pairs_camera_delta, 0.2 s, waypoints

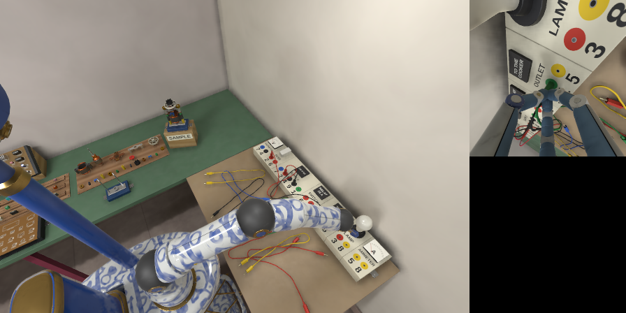R 383 256 988, 19 22 96, -90 43 8, 0, tips 0 -7 146, 5 4 146, -8 4 146. Base. Camera 1052, -10 -64 -76

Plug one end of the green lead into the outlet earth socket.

position x=-1 y=-3 z=+1 rotation rx=-0.4 ry=-0.5 rz=+0.3 grip=+1 thumb thumb_x=+0 thumb_y=+12 thumb_z=-6 index index_x=-15 index_y=-9 index_z=-10 middle middle_x=+16 middle_y=-8 middle_z=-10 | base forward=+0 left=+0 turn_left=+0.0
